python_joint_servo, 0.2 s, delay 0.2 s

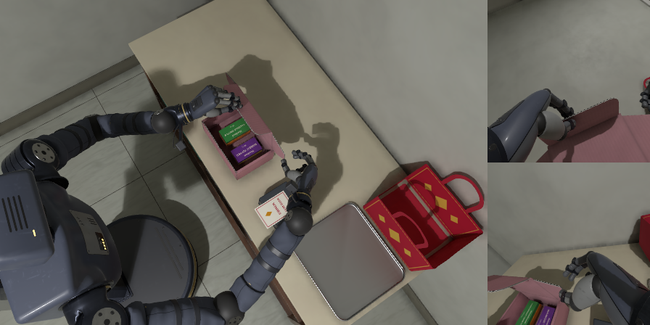R joints 53 22 -29 75 71 -57 39, 696 -65 986, -3 85 -53, 100 3 0, 24, tips 15 28 124, 24 66 125, 6 67 125, -10 40 66, -21 39 60. L joints 27 31 -27 118 -14 -36 57, 631 146 1040, 85 -28 -44, -47 -3 -88, 0, tips 16 -43 123, 24 -54 126, 9 -54 125, -9 -41 57, -21 -40 53. Torso joints 628. Base. Camera 386 -314 2054, 16 27 -95, 86 -50 0
right.servo_j([0.927, 0.382, -0.512, 1.307, 1.242, -0.991, 0.677])
right.gripper.move(0.024)
right.move_thumb(0.015, 0.028, 0.124)
right.move_index(0.024, 0.066, 0.125)
right.move_middle(0.006, 0.067, 0.125)
right.move_ring(-0.010, 0.040, 0.066)
right.move_little(-0.021, 0.039, 0.060)
left.servo_j([0.465, 0.537, -0.467, 2.052, -0.241, -0.627, 1.002])
left.gripper.move(0.000)
left.move_thumb(0.016, -0.043, 0.123)
left.move_index(0.024, -0.054, 0.126)
left.move_middle(0.009, -0.054, 0.125)
left.move_ring(-0.009, -0.041, 0.057)
left.move_little(-0.021, -0.040, 0.053)
torso.move(0.628)
base.move(0.000, 0.000, 0.000)

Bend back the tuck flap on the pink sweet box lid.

right.servo_j([0.930, 0.380, -0.512, 1.300, 1.244, -0.990, 0.674])
right.move_thumb(0.015, 0.027, 0.124)
right.move_index(0.024, 0.067, 0.125)
right.move_ring(-0.010, 0.041, 0.066)
right.move_little(-0.021, 0.039, 0.059)
left.servo_j([0.187, 0.033, -0.073, 1.782, -0.806, 0.183, 0.974])
left.move_thumb(0.020, -0.073, 0.106)
left.move_index(0.019, -0.036, 0.118)
left.move_middle(0.005, -0.040, 0.116)
left.move_ring(-0.010, -0.042, 0.056)
left.move_little(-0.021, -0.041, 0.051)
